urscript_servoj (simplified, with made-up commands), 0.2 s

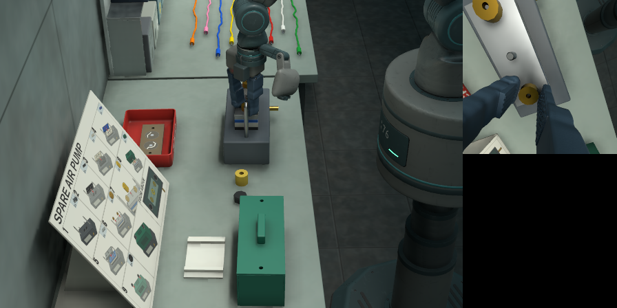R joints 12 29 119 0 32 -43, 489 -97 131, 0 0 -100, -52 85 0, 29. Torso joints 264. Camera 965 1348 1146, -22 -77 -60, -95 30 -2
servoj([0.2072, 0.5052, 2.0705, -0.0021, 0.5596, -0.7580])
rq_move(173)
set_torso([0.264])

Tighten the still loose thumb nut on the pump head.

servoj([0.2199, 0.4980, 2.0812, -0.0052, 0.5570, -1.2827])
